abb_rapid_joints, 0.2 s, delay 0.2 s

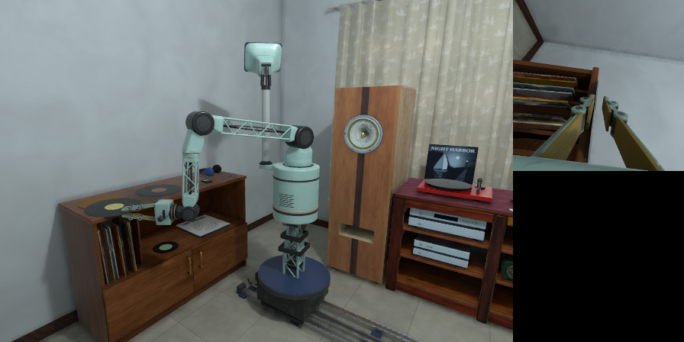R joints -152 77 100 30 -87 -92, -777 630 9, -52 85 0, 1 0 100, 22. Torso joints 160. Base. Camera -1666 -726 555, 83 51 -22, 52 -85 -1
MoveAbsJ [-151.6,76.6,99.7,30.3,-86.8,-91.6], vmax, fine, tool0;
g_MoveTo 21.6;
Set_torso [159.6];
Set_base [0.0,0.0,0.0];

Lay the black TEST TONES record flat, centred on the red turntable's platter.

MoveAbsJ [-151.6,76.3,99.9,30.4,-86.8,-91.6], vmax, fine, tool0;
g_MoveTo 0.0;
